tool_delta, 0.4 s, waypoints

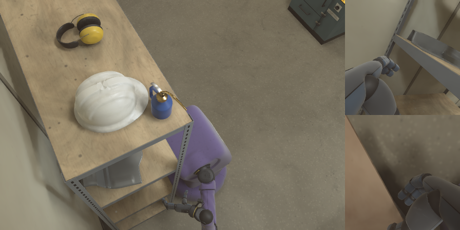R -62 2560 1060, -72 27 -64, 19 96 19, 46, tips 17 9 105, 26 71 106, 7 71 106. L 95 1635 363, -37 37 85, 92 4 39, 83, tips 17 27 94, 26 -108 96, 7 -108 96. Camera 2762, 5 89 46, 100 -5 0

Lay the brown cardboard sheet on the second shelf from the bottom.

R486499507503498500500t500500500i500500500m500500500 L500500500t500500500i500500500m500500500
